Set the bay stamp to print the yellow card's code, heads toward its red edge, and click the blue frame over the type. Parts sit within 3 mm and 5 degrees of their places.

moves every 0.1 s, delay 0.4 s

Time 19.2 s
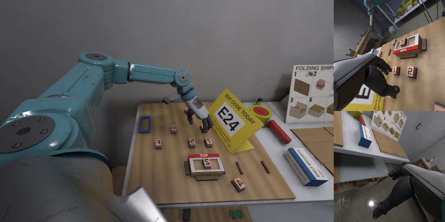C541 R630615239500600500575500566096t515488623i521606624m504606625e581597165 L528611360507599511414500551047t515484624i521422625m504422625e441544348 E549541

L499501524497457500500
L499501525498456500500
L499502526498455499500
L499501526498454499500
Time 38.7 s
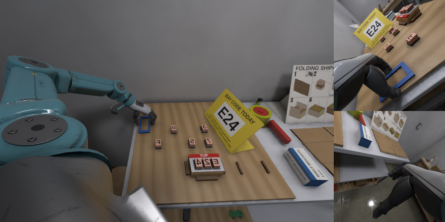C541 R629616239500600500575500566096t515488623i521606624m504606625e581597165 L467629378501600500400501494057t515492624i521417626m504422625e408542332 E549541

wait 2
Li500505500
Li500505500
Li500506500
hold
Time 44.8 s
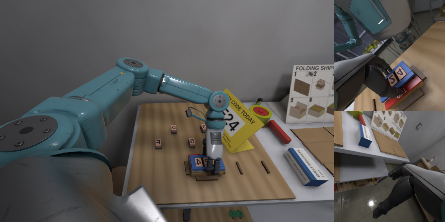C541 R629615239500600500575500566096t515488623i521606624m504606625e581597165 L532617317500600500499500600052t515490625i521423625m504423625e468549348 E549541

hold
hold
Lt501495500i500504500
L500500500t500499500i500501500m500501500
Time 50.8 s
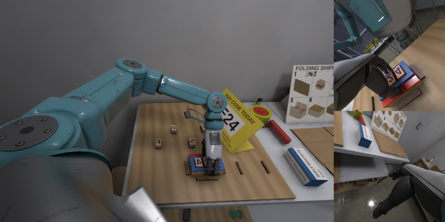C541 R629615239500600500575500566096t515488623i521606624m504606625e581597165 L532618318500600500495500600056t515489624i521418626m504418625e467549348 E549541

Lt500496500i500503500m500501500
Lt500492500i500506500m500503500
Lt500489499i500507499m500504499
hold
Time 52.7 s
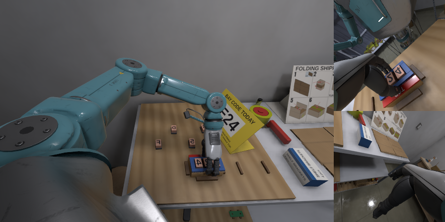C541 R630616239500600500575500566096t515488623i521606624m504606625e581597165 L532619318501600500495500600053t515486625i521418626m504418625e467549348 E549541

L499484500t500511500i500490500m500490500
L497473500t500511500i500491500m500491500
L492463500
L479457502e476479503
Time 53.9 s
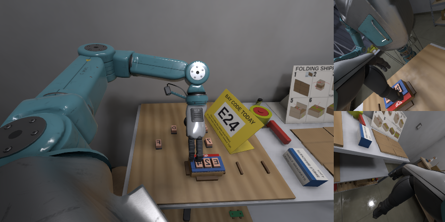C541 R630616239500600500575500566096t515488623i521606624m504606625e581597165 L512593319502600500495500600080t515501625i521406626m504406625e444538348 E549541

hold
hold
hold
hold
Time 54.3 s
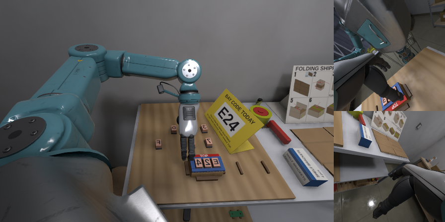C541 R630616239500600500575500566096t515488623i521606624m504606625e581597165 L509593319501600500495500600080t515501625i521406626m504406625e441538348 E549541

hold
hold
hold
hold
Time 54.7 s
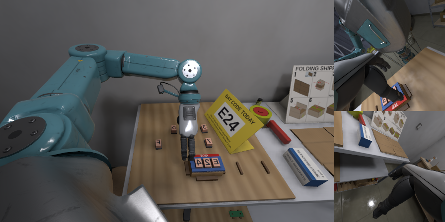C541 R630616239500600500575500566096t515488623i521606624m504606625e581597165 L509593319501600500495500600080t515501625i521406626m504406625e441538348 E549541

hold
hold
hold
hold
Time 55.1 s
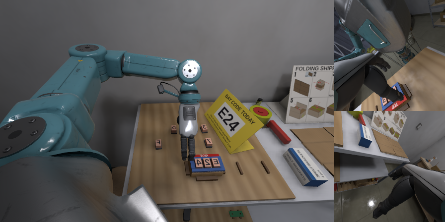C541 R630616239500600500575500566096t515488623i521606624m504606625e581597165 L509593319501600500495500600080t515501625i521406626m504406625e441538348 E549541

done
